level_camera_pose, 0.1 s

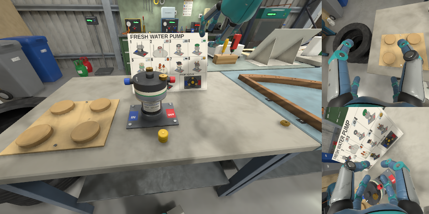R 152 35 387, -21 71 67, -6 68 -73, 37, tips 0 -25 123, 25 0 123, 0 25 123, -26 0 123. L -432 34 140, -32 71 63, 67 -30 68, 122, tips 0 68 123, 68 0 123, 0 -67 124, -68 0 123. Base. Head -23 39. Camera 318, 0 63 78, 100 0 0
R538509347479571567494568427037t500500500i500500500m500500500r500500500 L392509285468571563567470568122t500500500i500500500m500500500r500500500 B500500500 E500500

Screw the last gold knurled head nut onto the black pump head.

R542509346480574565507567426039t500499500i501500500m500501500r499500500 L392508285468571563567470568123m500501500r501500500
